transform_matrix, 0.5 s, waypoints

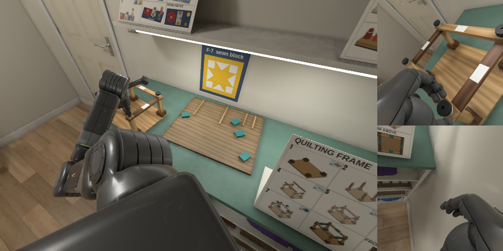R 277 -376 204, -25 4 -97, 95 -16 -26, 96, tips 15 -12 123, 21 106 124, 4 106 125, -13 107 122, -28 104 102. L 30 663 172, 0 1 -100, 7 -100 -1, 31, tips 15 -24 124, 23 -70 126, 6 -70 126, -10 -40 65, -22 -39 59. Base. Head 62 46. Camera 27 71 619, 33 62 -72, 88 -47 0
right matrix: 0.168 0.953 -0.253 0.277 0.986 -0.162 0.045 -0.376 0.001 -0.257 -0.966 0.204; gripper: 0.096; thumb: 0.015 -0.012 0.123; index: 0.021 0.106 0.124; middle: 0.004 0.106 0.125; ring: -0.013 0.107 0.122; little: -0.028 0.104 0.102
left matrix: 0.998 0.069 -0.001 0.030 0.069 -0.998 0.008 0.663 -0.001 -0.008 -1.000 0.172; gripper: 0.031; thumb: 0.015 -0.024 0.124; index: 0.023 -0.070 0.126; middle: 0.006 -0.070 0.126; ring: -0.010 -0.040 0.065; little: -0.022 -0.039 0.059
base: 0.000 0.000 0.000
head: 1.082 0.800

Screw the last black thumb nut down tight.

right matrix: 0.168 0.953 -0.253 0.277 0.986 -0.162 0.046 -0.376 0.002 -0.257 -0.966 0.204
left matrix: 0.998 0.066 -0.005 0.031 0.066 -0.998 0.004 0.662 -0.004 -0.005 -1.000 0.170; thumb: 0.015 -0.023 0.124; ring: -0.010 -0.041 0.066; little: -0.021 -0.039 0.060
